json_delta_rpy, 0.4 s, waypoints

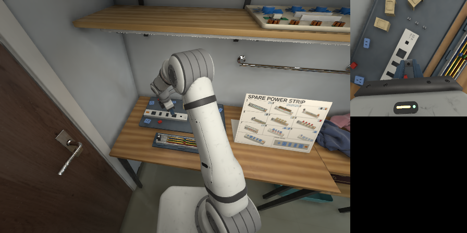R 609 197 106, 14 -27 -95, -90 -43 -1, 21. Base. Camera 2 153 726, 67 2 -74, 4 -100 0

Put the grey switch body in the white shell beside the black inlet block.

{"arm": {"position": {"x": -124.7, "y": 31.1, "z": -3.1}, "rotation": {"roll": -0.3, "pitch": 0.6, "yaw": -25.9}, "grip": 0.00}}
